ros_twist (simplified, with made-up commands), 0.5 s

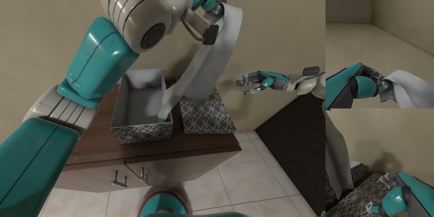R 365 -286 165, 5 82 -57, 100 0 9, 36, tips 10 8 82, 14 53 83, 3 54 83, -8 54 80, -18 55 72. L 378 -140 348, 49 -71 -50, -29 41 -86, 0, tips 11 -26 83, 13 -38 82, 2 -33 85, -8 -28 80, -18 -30 72. Head -6 50. Camera 127 -11 378, 64 -7 -76, -11 -99 0

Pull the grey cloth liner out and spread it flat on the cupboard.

right_twist: {linear: {x: -0.005, y: 0.030, z: -0.019}, angular: {x: 0.27, y: 0.03, z: -0.02}}
right_gripper: {position: 0.012}
right_thumb: {thumb_x: 0.004, thumb_y: 0.043, thumb_z: -0.010}
right_index: {index_x: 0.000, index_y: -0.024, index_z: -0.004}
right_middle: {middle_x: 0.000, middle_y: -0.012, middle_z: -0.002}
right_ring: {ring_x: 0.000, ring_y: -0.010, ring_z: 0.000}
right_little: {little_x: -0.001, little_y: -0.011, little_z: 0.000}
left_twist: {linear: {x: 0.000, y: 0.000, z: 0.000}, angular: {x: 0.00, y: 0.00, z: 0.00}}
left_gripper: {position: 0.000}
left_thumb: {thumb_x: 0.000, thumb_y: 0.000, thumb_z: 0.000}
left_index: {index_x: 0.000, index_y: 0.000, index_z: 0.000}
left_middle: {middle_x: 0.000, middle_y: 0.000, middle_z: 0.000}
left_ring: {ring_x: 0.000, ring_y: 0.000, ring_z: 0.000}
left_little: {little_x: 0.000, little_y: 0.000, little_z: 0.000}
head: {pan: 0.00, tilt: 0.00}
